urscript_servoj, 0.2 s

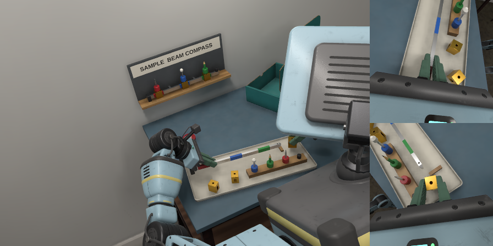R joints 96 55 -65 114 -100 60 -3, 546 -170 62, 35 52 -78, 84 -55 0, 24. L joints 89 25 -38 73 -91 94 -64, 600 122 56, -11 -68 -73, -99 17 -1, 7. Torso joints 334. Base. Camera -177 389 898, 76 -20 -62, -38 -91 -17
servoj([1.6825, 0.9650, -1.1431, 1.9853, -1.7537, 1.0393, -0.0474]) # right
rq_move(200) # right
servoj([1.5531, 0.4283, -0.6618, 1.2788, -1.5886, 1.6424, -1.1182]) # left
rq_move(239) # left
set_torso([0.334])
set_base([0.000, 0.000, 0.0000])

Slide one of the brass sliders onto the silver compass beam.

servoj([1.6934, 0.9385, -1.1304, 1.9105, -1.6169, 1.0692, -0.2734]) # right
rq_move(255) # right
servoj([1.5528, 0.4287, -0.6613, 1.2783, -1.5873, 1.6426, -1.1196]) # left
rq_move(255) # left
set_base([0.000, 0.000, 0.0003])
